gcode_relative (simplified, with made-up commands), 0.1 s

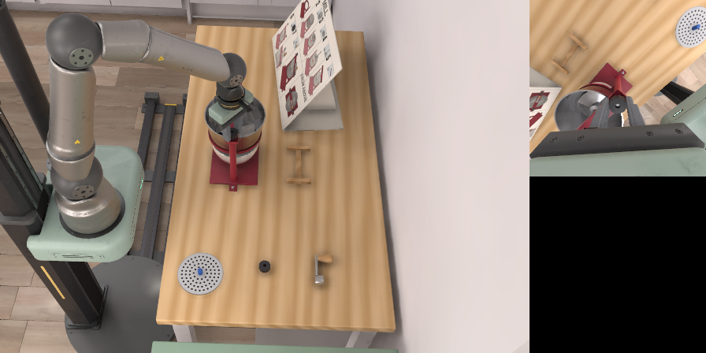R 391 180 223, 0 0 -100, -67 -74 0, 29. Base. Camera 465 -736 1350, 1 57 -82, 100 2 3

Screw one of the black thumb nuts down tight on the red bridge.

G91 G1 X0.0 Y0.0 Z0.0 A-0.1 B0.2 C-11.8 S21.1
